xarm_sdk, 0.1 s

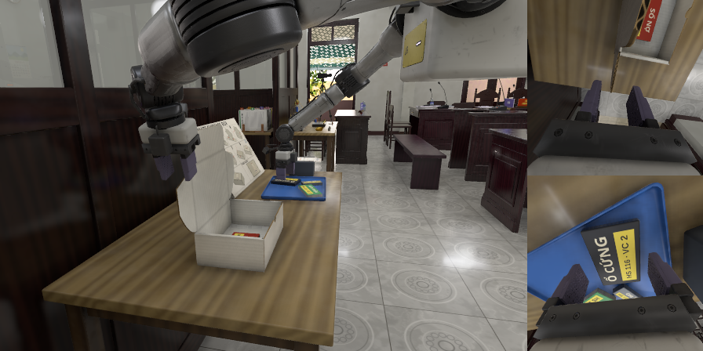R 449 -558 825, -1 0 -100, -21 -98 0, 91. L 540 186 1020, 0 -26 -97, -100 0 0, 40. Base. Camera 225 758 1172, 23 -94 -26, -97 -23 -3
right.set_servo_cartesian([449.3, -557.5, 824.9, -180.0, 0.5, -12.1])
right.set_gripper_position(824)
left.set_servo_cartesian([540.1, 186.3, 1019.5, -180.0, -15.0, -89.9])
left.set_gripper_position(365)
base.move(0.0, 0.0, 0.0)

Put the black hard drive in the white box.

right.set_servo_cartesian([450.2, -558.0, 800.9, -180.2, 0.3, -12.1])
left.set_servo_cartesian([539.9, 185.7, 1019.3, -180.0, -15.1, -89.9])
